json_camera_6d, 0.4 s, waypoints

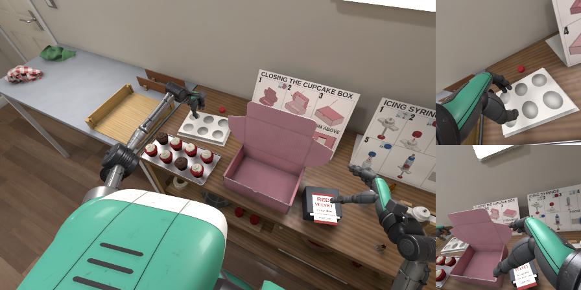R 351 108 660, -54 -6 84, 61 -72 34, 96, tips 15 -12 123, 21 106 124, 4 106 125, -13 107 122, -28 104 102. L -90 -157 1114, 14 65 74, -29 74 -60, 48, tips 15 -15 124, 24 -78 126, 6 -78 125, -10 -40 66, -21 -39 60. Base. Camera 913, -7 -61 -79
{"right": {"position": [0.351, 0.108, 0.660], "rotation": [-0.581, -0.694, -0.425, 0.607, -0.717, 0.343], "gripper": 0.096, "thumb": [0.015, -0.012, 0.123], "index": [0.021, 0.106, 0.124], "middle": [0.004, 0.106, 0.125], "ring": [-0.013, 0.107, 0.122], "little": [-0.028, 0.104, 0.102]}, "left": {"position": [-0.090, -0.157, 1.114], "rotation": [0.946, 0.132, -0.297, -0.292, 0.745, -0.600], "gripper": 0.048, "thumb": [0.015, -0.015, 0.124], "index": [0.024, -0.078, 0.126], "middle": [0.006, -0.078, 0.125], "ring": [-0.010, -0.040, 0.066], "little": [-0.021, -0.039, 0.060]}, "base": [0.000, 0.000, 0.000]}

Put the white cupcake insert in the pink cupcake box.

{"right": {"position": [0.351, 0.108, 0.660], "rotation": [-0.580, -0.695, -0.425, 0.607, -0.717, 0.343], "gripper": 0.096, "thumb": [0.015, -0.012, 0.123], "index": [0.021, 0.106, 0.124], "middle": [0.004, 0.106, 0.125], "ring": [-0.013, 0.107, 0.122], "little": [-0.028, 0.104, 0.102]}, "left": {"position": [-0.081, -0.142, 1.175], "rotation": [0.940, 0.212, -0.267, -0.330, 0.755, -0.566], "gripper": 0.048, "thumb": [0.015, -0.015, 0.124], "index": [0.024, -0.079, 0.126], "middle": [0.006, -0.079, 0.125], "ring": [-0.010, -0.040, 0.066], "little": [-0.022, -0.039, 0.060]}, "base": [0.000, 0.000, 0.001]}
